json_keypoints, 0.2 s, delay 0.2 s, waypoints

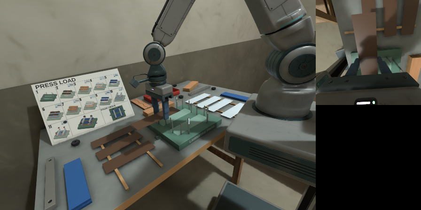R 403 245 137, -1 0 -100, 97 -22 -1, 54. Base. Camera 61 612 404, 63 -65 -42, -75 -66 -10
{"arm": {"points": [403.6, 245.4, 256.7, 366.5, 253.7, 137.0, 438.8, 237.1, 136.5]}, "base": [0.0, 0.0, 0.000]}

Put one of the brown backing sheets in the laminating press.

{"arm": {"points": [428.4, 150.7, 256.7, 394.0, 157.8, 137.0, 460.4, 142.4, 136.5]}, "base": [0.7, 0.0, 0.001]}
